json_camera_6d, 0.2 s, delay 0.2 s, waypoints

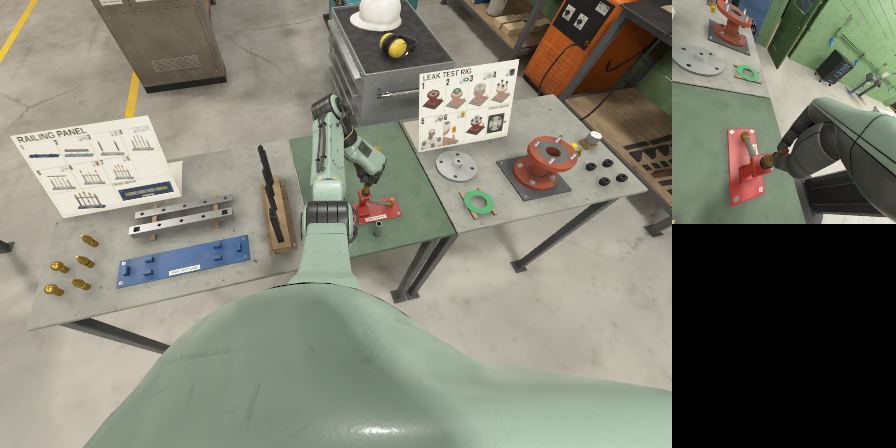R 100 -141 941, 0 52 86, 90 37 -22, 0, tips 20 43 149, 22 68 150, 8 54 75, -13 51 67. Base. Camera 1791, 0 -52 -86
{"arm": {"position": [0.100, -0.141, 0.941], "rotation": [0.429, -0.775, 0.465, 0.903, 0.366, -0.224], "gripper": 0.000, "thumb": [0.020, 0.043, 0.149], "index": [0.022, 0.068, 0.150], "middle": [0.008, 0.054, 0.075], "ring": [-0.013, 0.051, 0.067]}, "base": [0.000, 0.000, 0.000]}

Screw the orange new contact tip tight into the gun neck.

{"arm": {"position": [0.100, -0.140, 0.940], "rotation": [0.514, -0.736, 0.441, 0.858, 0.438, -0.268], "gripper": 0.000, "thumb": [0.023, 0.060, 0.143], "index": [0.025, 0.051, 0.144], "middle": [0.008, 0.054, 0.075], "ring": [-0.013, 0.051, 0.067]}, "base": [-0.001, 0.000, 0.001]}
